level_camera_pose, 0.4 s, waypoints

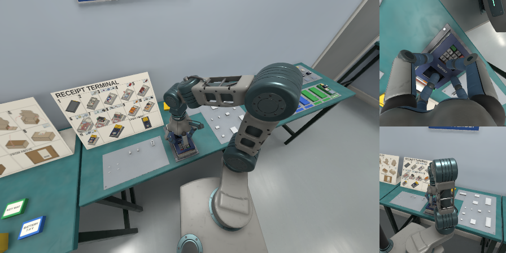R -41 571 347, 2 100 -5, -92 0 -38, 67, tips 0 -43 157, 24 0 153, 0 43 158, -25 0 153. Base. Camera 636, 0 81 59, 100 0 0
R490643337502600495408500462067t500500500i500500500m500500500r500500500 B500500500

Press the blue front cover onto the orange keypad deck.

R490644337502600495408500462052t500512497m500482495
